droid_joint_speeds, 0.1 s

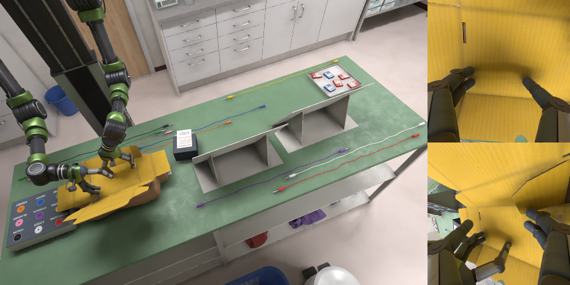R joints -3 14 76 76 -74 84, 612 -19 154, 26 55 -79, -6 -81 -58, 90, tips 0 -54 145, 12 54 147, -12 52 147. L joints -12 9 89 37 -86 98, 536 58 105, 13 1 -99, -6 -100 -2, 83, tips 0 51 146, 12 -49 147, -12 -49 147. Torso joints 787. Base. Camera 1289 302 1078, -57 17 -81, 41 91 -9

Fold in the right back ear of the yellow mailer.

[-0.02, 0.01, -0.02, 0.00, 0.02, -0.01, 0.29, 0.000, 0.000, 0.000, 0.000, -0.011, -0.003, 0.000, 0.000, 0.000, 0.00, -0.01, 0.02, 0.00, 0.00, 0.00, 0.31, 0.000, 0.000, 0.000, 0.000, 0.000, 0.000, 0.000, 0.000, 0.000, 0.000, 0.000, 0.000, 0.00]
